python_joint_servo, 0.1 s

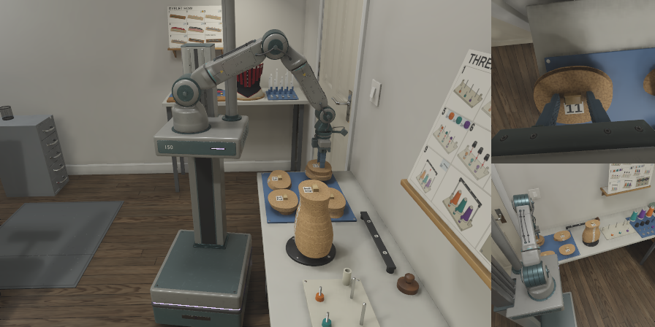R joints -94 58 5 91 -8 31 5, -10 551 70, 0 0 -100, 99 13 0, 44. Torso joints 601. Base. Camera 1455 407 740, -90 -12 -42, -12 99 -2
arm.servo_j([-1.634, 1.012, 0.089, 1.589, -0.139, 0.546, 0.095])
arm.gripper.move(0.044)
torso.move(0.601)
base.move(0.000, 0.000, 0.000)

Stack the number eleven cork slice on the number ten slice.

arm.servo_j([-1.634, 1.013, 0.089, 1.587, -0.139, 0.547, 0.095])
arm.gripper.move(0.039)
